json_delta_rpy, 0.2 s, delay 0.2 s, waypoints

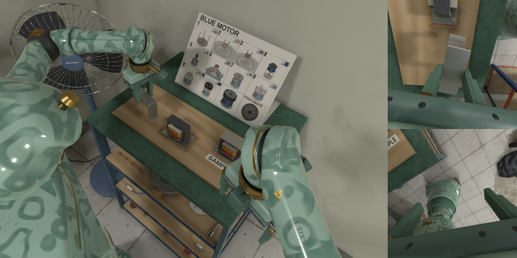R 398 -205 294, 0 0 -100, 0 -100 0, 110. L 450 331 148, 0 0 -100, -99 -14 0, 36. Camera 168 -316 823, 39 50 -77, 82 -57 5

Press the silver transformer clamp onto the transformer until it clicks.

{"right": {"position": {"x": 0.2, "y": -0.4, "z": -0.2}, "rotation": {"roll": 0.0, "pitch": 0.0, "yaw": -0.2}}, "left": {"position": {"x": 34.0, "y": -63.0, "z": 40.8}, "rotation": {"roll": 0.1, "pitch": 0.1, "yaw": 4.5}, "grip": 0.00}}
